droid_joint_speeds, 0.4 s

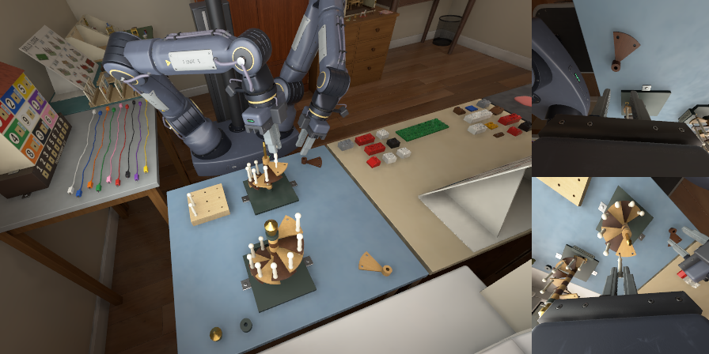R joints -13 34 40 75 -35 86 13, 460 14 965, 13 11 -99, -64 77 0, 10. L joints 27 8 34 120 -2 56 -87, 341 144 825, -4 -38 -92, 99 -10 0, 36. Torso joints 329. Base. Camera 919 -126 1363, -67 16 -72, 32 94 -9

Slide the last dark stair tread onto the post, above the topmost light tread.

[0.01, 0.02, -0.02, 0.04, -0.01, -0.06, 0.01, 1.00, 0.04, 0.04, -0.10, 0.21, -0.14, -0.29, 0.09, 0.68, 0.000, 0.000, 0.000, 0.000]
